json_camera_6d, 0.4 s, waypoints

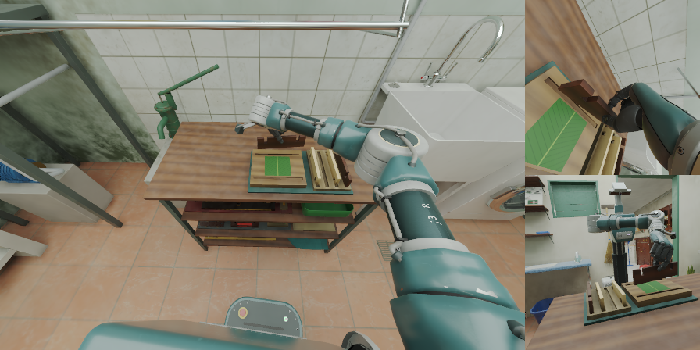R 79 -149 706, 47 55 70, -2 -78 62, 0, tips 21 38 125, 24 60 124, 5 34 76, -9 33 68, -19 34 61. Base. Camera 595, 0 -62 -78
{"arm": {"position": [0.079, -0.149, 0.706], "rotation": [-0.885, 0.301, 0.355, -0.015, -0.781, 0.624], "gripper": 0.000, "thumb": [0.021, 0.038, 0.125], "index": [0.024, 0.060, 0.124], "middle": [0.005, 0.034, 0.076], "ring": [-0.009, 0.033, 0.068], "little": [-0.019, 0.034, 0.061]}, "base": [0.000, 0.000, 0.000]}

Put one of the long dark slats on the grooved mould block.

{"arm": {"position": [0.066, -0.138, 0.729], "rotation": [-0.879, 0.223, 0.422, 0.095, -0.785, 0.613], "gripper": 0.000, "thumb": [0.023, 0.053, 0.120], "index": [0.022, 0.048, 0.119], "middle": [0.005, 0.034, 0.076], "ring": [-0.009, 0.033, 0.068], "little": [-0.019, 0.034, 0.061]}, "base": [0.000, 0.000, 0.000]}
